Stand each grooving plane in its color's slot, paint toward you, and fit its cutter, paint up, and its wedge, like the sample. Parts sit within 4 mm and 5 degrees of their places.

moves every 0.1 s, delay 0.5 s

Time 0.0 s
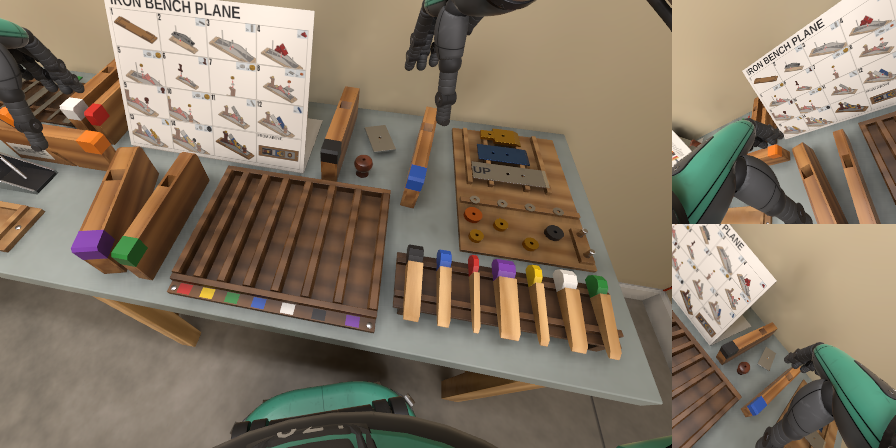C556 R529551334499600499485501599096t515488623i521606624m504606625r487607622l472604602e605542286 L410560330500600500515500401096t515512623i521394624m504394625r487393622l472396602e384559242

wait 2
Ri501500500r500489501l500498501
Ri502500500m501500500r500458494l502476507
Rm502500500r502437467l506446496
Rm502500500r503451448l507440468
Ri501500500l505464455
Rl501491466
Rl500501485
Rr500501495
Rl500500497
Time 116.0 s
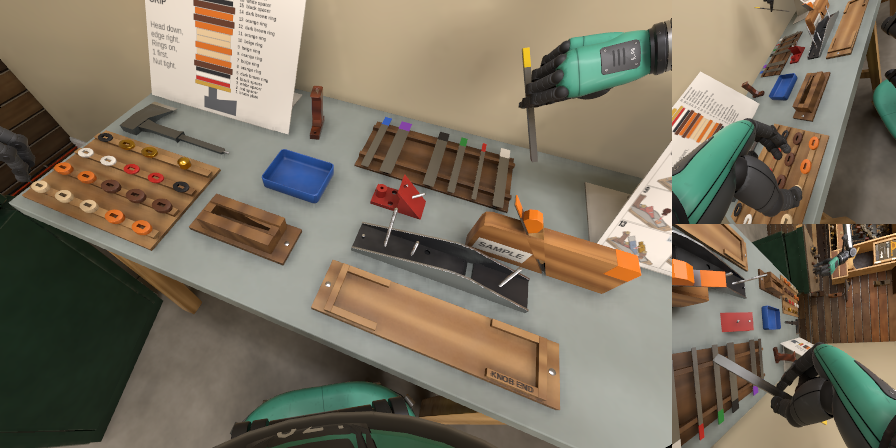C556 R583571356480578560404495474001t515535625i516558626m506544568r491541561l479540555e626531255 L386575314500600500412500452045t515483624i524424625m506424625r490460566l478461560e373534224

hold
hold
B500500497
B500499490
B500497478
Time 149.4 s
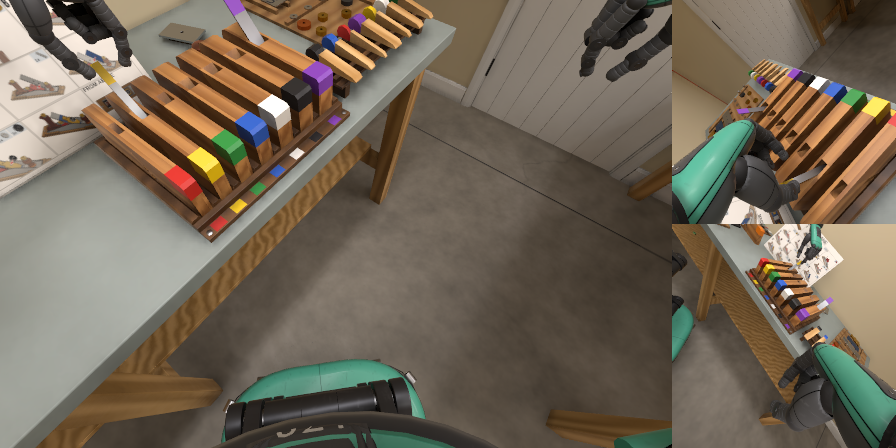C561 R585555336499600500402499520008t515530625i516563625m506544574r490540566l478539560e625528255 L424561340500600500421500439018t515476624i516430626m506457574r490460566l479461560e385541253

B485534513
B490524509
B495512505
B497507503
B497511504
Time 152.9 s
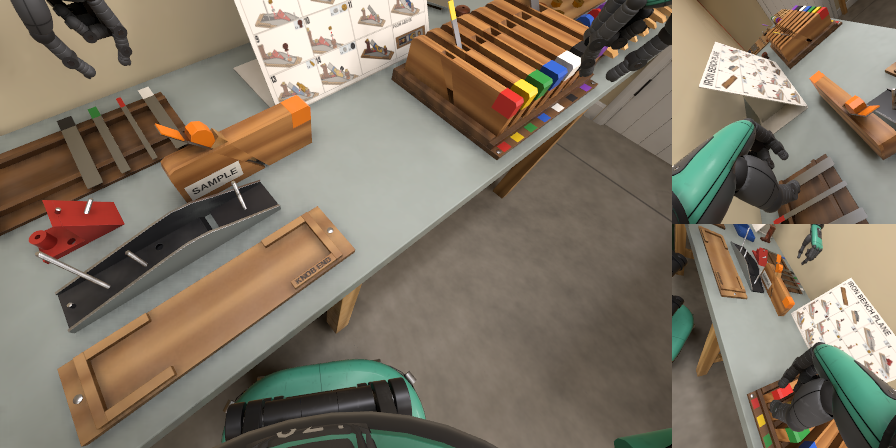C561 R585554336500600501402500520008t515530625i516563625m506544574r490540566l478539560e625528256 L424562343500600500421500438018t515476624i516430626m506457574r490460566l479461560e385541253

L499540504
L499534500
L500525500
L500513500
hold
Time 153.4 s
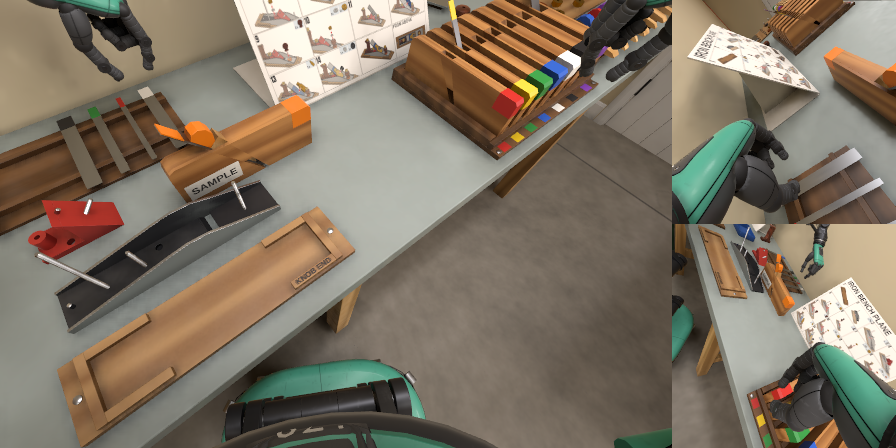C561 R585554336500600500402500520008t515530625i516563625m506544574r490540566l478539560e625528256 L421575357501600500421500439018t515476624i516430626m506457574r490460566l479461560e394543263

hold
hold
L500500500
L500504499
L500512498
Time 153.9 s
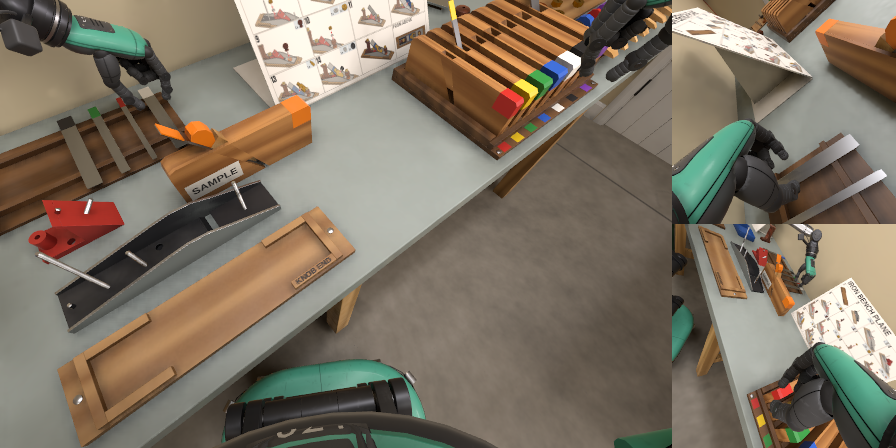C561 R585554336500600500402500520008t515530625i516563625m506544574r490540566l478539560e625528256 L421588357500600500421500438018t515476624i516430626m506457574r490460566l479461560e396549263

L500518498e499503497
L500519499
L499513500
L500507500
hold
hold
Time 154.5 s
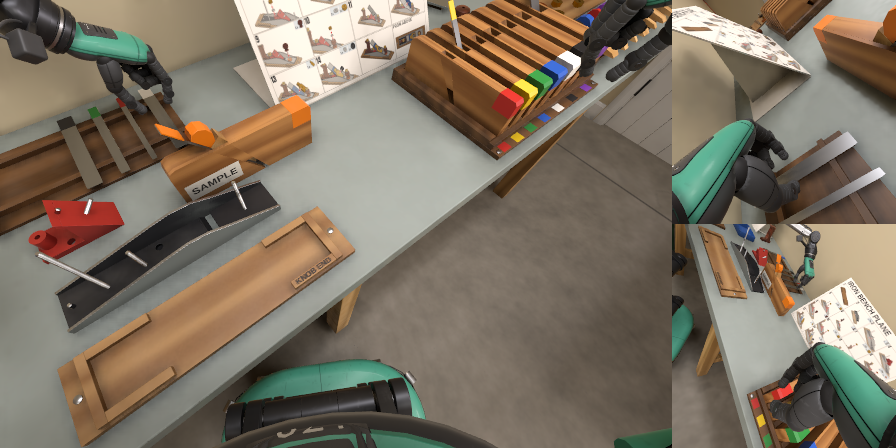C561 R585554336500600500402500520008t515530625i516563625m506544574r490540566l478539560e625528256 L421591357500600500421500439018t515476624i516430626m506457574r490460566l479461560e396550262

Lt500496500i500506500
hold
Lt500496500i500506500
Lt500496500i500507500
Lt500496500i500506500
Lt500499500i500502499
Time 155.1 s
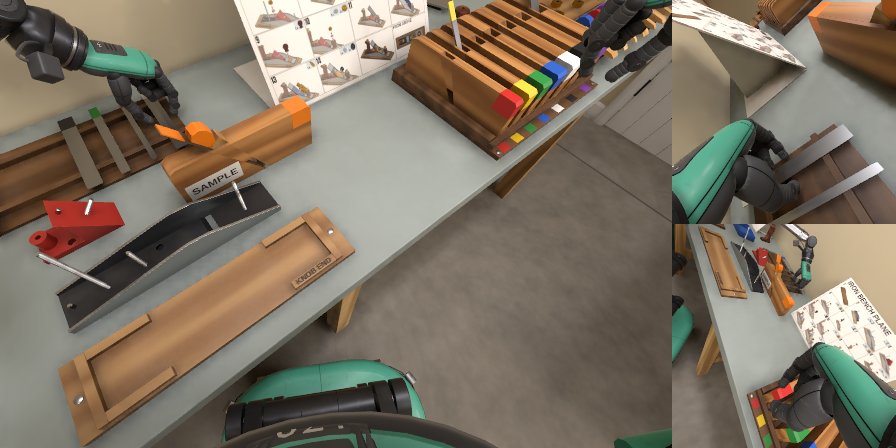C561 R585554336500600500402500520008t515530625i516563625m506544574r490540566l478539560e625528256 L421596357500600500421500438018t515476624i516430626m506457574r490460566l479461560e396551262

Lt500496499i501506498r500499499l500500499
Lt500495498i501507497m500500497r500500497l501500497
Lt500494498i501507498
Lm500500497r500500497l501500497
Lt500494499m500500497r500500497
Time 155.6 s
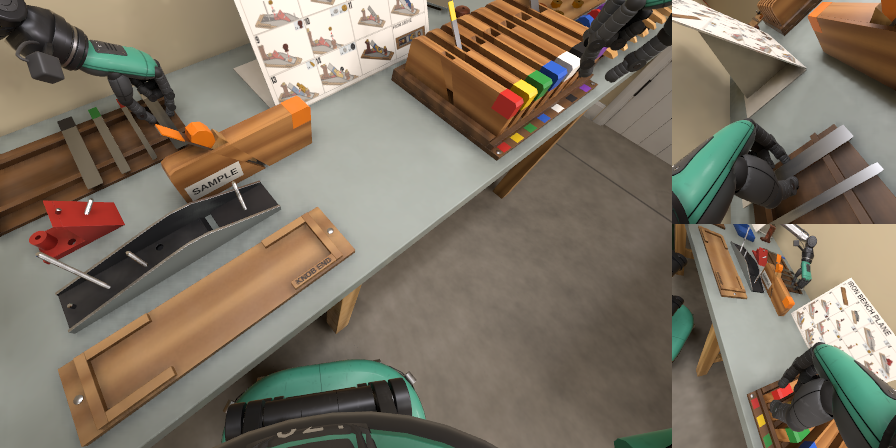C561 R585554336500600500402500520008t515530625i516563625m506544574r490540566l478539560e625528256 L421596357500600500421500438009t515471625i515438626m506457574r490460566l479461560e396551262

Lm500500497r500499498l500499498
hold
Lm500500498r500499499l500499499
hold
L499499499
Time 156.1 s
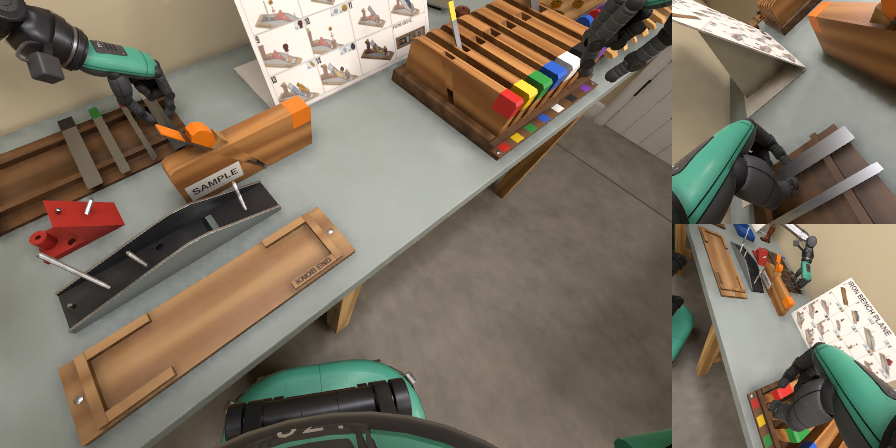C561 R585554336500600500402500520008t515530625i516563625m506544574r490540566l478539560e625528256 L421596357500600500421500438009t515471624i516439625m506456571r490460562l479461556e396551262

hold
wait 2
L500490499
L501479499500499501500
L504463500503499503500
L509453500505498505500
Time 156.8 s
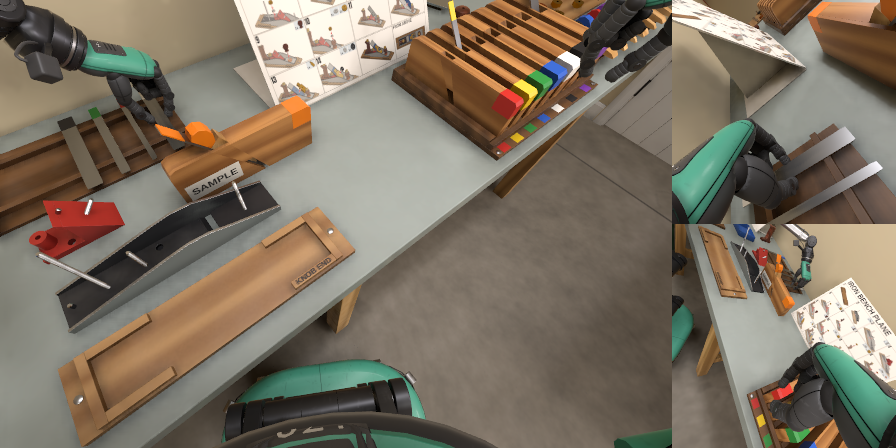C561 R585554336500600500402500520008t515530625i516563625m506544574r490540566l478539560e625528256 L421596357500600500421500438009t515471624i516439625m506456567r490459560l479460554e396551262

L512446500506497507500
L513445500507496508500
L515445501508496508500
L518446502509496508500
L525450505510496510500t501494499i500505499r500499499l500500499e504480511
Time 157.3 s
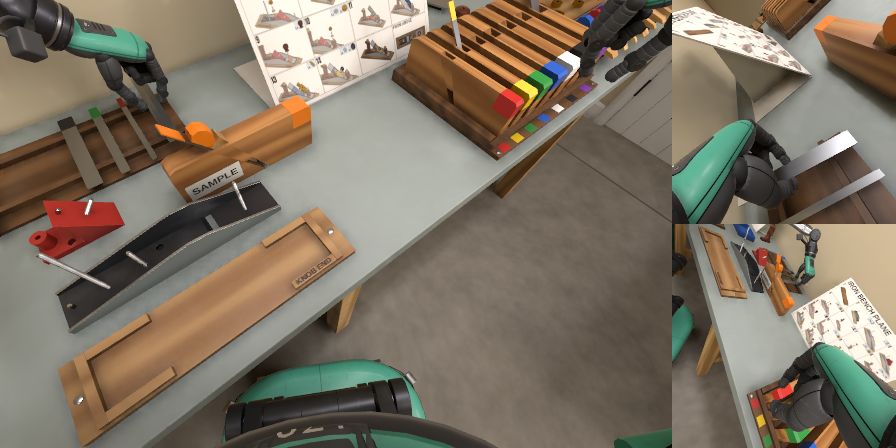C561 R585554336500600500402500520008t515530625i516563625m506544574r490540566l478539560e625528256 L422586357498600503422500438009t515471624i516439625m506456567r490459560l479460554e395549261

L534458509511495512500e510480516
L543470515512495513500
L549480518513495513500
L552488520514494513500
L553491521514494513500
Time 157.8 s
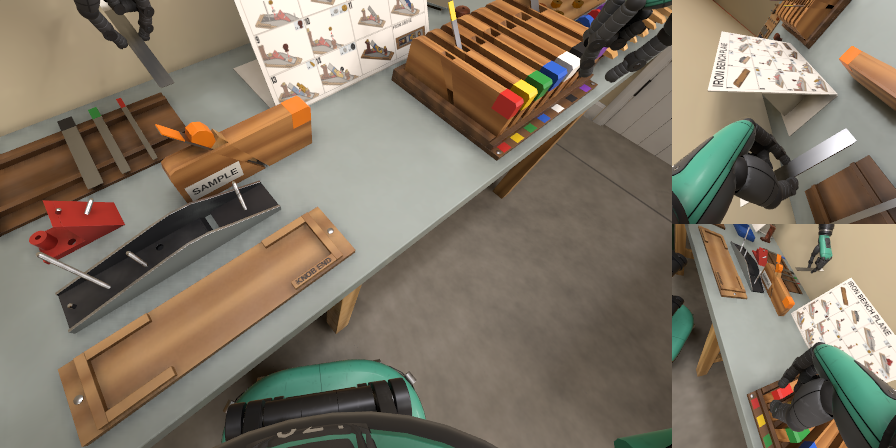C561 R585554336500600500402500520008t515530625i516563625m506544574r490540566l478539560e625528256 L429559358483597515427498432009t515471624i516439625m506456567r490459560l479460554e392541262

L553493521514494513500
L551494520513495513500
L542496516511496511500
L530497512508497508500
L515498507505498504500
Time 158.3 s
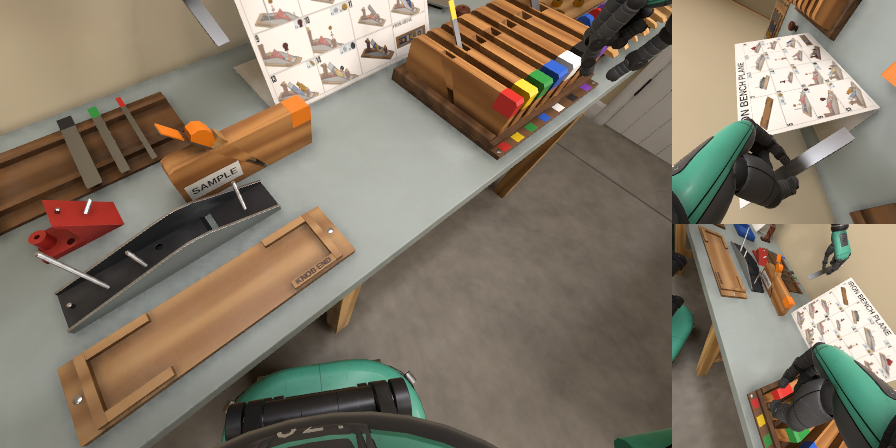C561 R585554336500600500402500520008t515530625i516563625m506544574r490540566l478539560e625528256 L450547367460586532434497425008t516471625i515439626m506456567r490458559l478460554e402533273

L505499502e505496502
hold
hold
hold
hold
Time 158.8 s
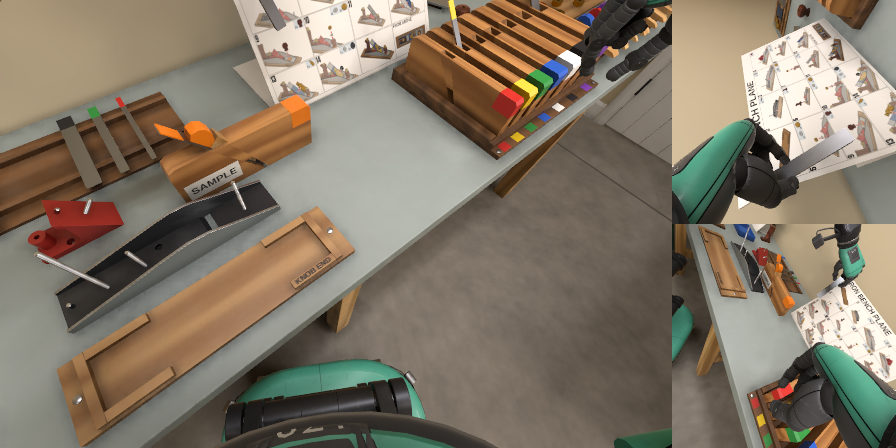C561 R585554336500600500402500520008t515530625i516563625m506544574r490540566l478539560e625528256 L470543376443570542441500420008t516471625i515439626m506456567r490458559l478460554e421530283

hold
B502494497
B505483490
B509470483
B512458476
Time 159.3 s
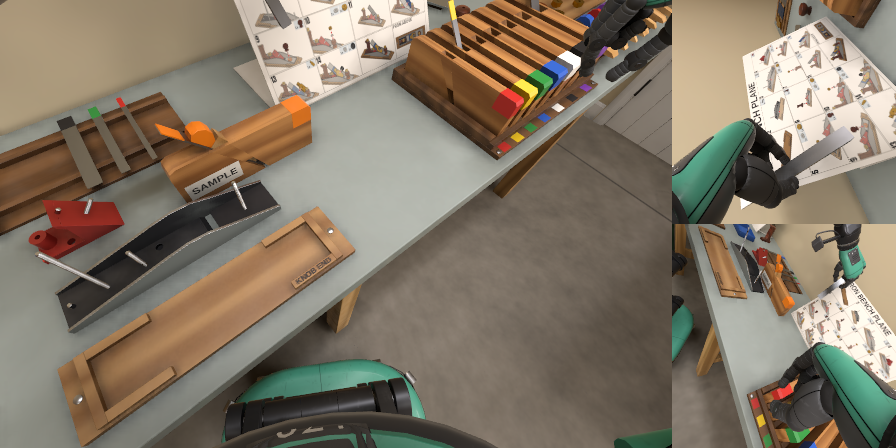C561 R585554336500600500402500520008t515530625i516563625m506544574r490540566l478539560e625528256 L471544377442570543441500419008t516471625i515439626m506456567r490458559l478460554e422529284

B515448470
L503500501500500501500 B517441466
B518437464
B518435462
Lt500494498 B517435462
